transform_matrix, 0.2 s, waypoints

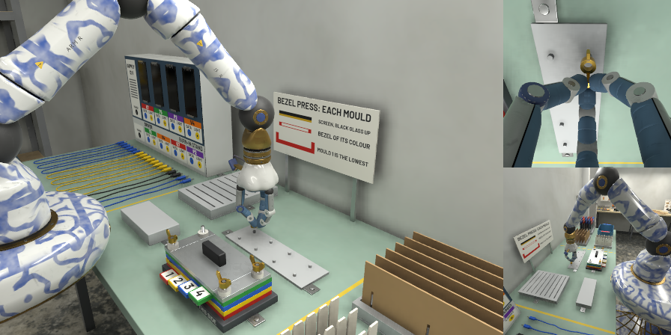R 532 -85 45, 0 0 -100, 91 -42 0, 0, tips 0 -7 146, 8 5 146, -5 3 145. Base. Camera 96 -732 473, 51 78 -35, 83 -55 -2
matrix: 0.418 0.908 -0.001 0.532 0.908 -0.418 0.001 -0.085 0.001 -0.002 -1.000 0.045; gripper: 0.000; thumb: 0.000 -0.007 0.146; index: 0.008 0.005 0.146; middle: -0.005 0.003 0.145
base: 0.000 0.000 0.000

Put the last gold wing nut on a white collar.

matrix: 0.419 0.908 -0.002 0.510 0.908 -0.419 0.001 -0.089 0.001 -0.002 -1.000 0.082; thumb: 0.000 -0.001 0.143; index: 0.001 0.000 0.142; middle: 0.000 0.000 0.142
